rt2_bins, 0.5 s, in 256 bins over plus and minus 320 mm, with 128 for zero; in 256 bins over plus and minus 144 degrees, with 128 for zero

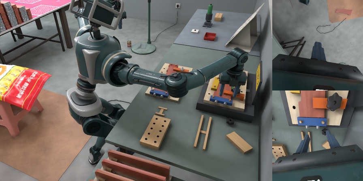R 452 -560 927, 1 2 -100, 77 -64 0, 53. L 350 379 992, 0 0 -100, -17 99 0, 0. Base. Camera -348 -1082 1605, 39 70 -60, 86 -51 -3

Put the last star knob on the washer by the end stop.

0 127 105 98 128 128 139 132 128 128 128 128 128 128 254 128 128 128
